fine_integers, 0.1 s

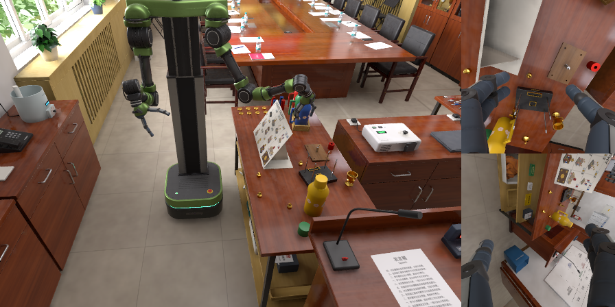R 459 -123 357, 25 76 -60, -28 65 70, 126, tips 0 -75 146, 12 74 147, -12 74 147. L 345 726 303, 0 0 -100, -28 96 0, 80, tips 0 49 146, 12 -48 147, -12 -48 146. Base. Camera 1826 135 1217, -78 8 -62, 9 100 1
45921,-12313,35697,-2197,25207,11575,12610,0,-7487,14558,1152,7368,14672,-1151,7368,14672,34454,72572,30343,4426,-31060,25,8032,0,4922,14551,1151,-4816,14673,-1152,-4825,14642,0,0,0

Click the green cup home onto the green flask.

45867,-12358,35711,-2199,25203,11581,12610,0,-7487,14558,1151,7368,14672,-1151,7368,14672,34403,72529,30392,4429,-31061,15,8114,0,5008,14520,1151,-4913,14661,-1151,-4861,14641,5382,-1134,-4
